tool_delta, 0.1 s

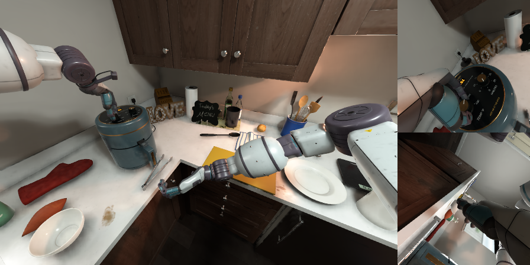R -143 517 384, -89 -1 46, -46 8 -89, 0, tips 83 118 98, 33 101 130, 7 105 137. L -409 303 561, 2 100 -6, 39 -6 -92, 26, tips 23 -30 153, 30 -79 155, 5 -74 154. Base. Head 0 36. Camera 1546, 0 59 81, 100 0 0

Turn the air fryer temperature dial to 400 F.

R500500500t500500500i500500500m500501500 L498502502500498543485t500478494i499518495m501508497 B500500500
